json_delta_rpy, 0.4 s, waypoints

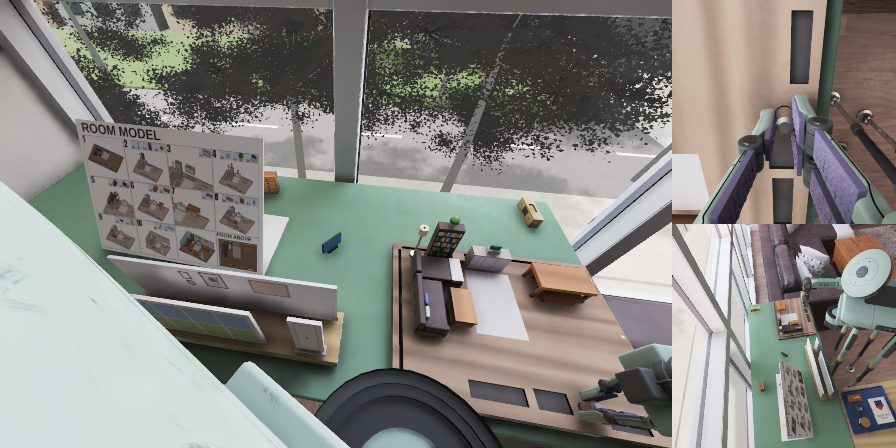R 484 -252 51, 0 0 -100, -90 -43 0, 14. Base. Head 34 48. Camera 221 44 515, 55 37 -74, 56 -83 0

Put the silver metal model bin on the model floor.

{"arm": {"position": {"x": -0.6, "y": 0.6, "z": -7.0}, "grip": 0.00}, "base": {"forward": -0.1, "left": -0.1, "turn_left": 0.0}, "head": {"pan": -0.2, "tilt": 0.0}}
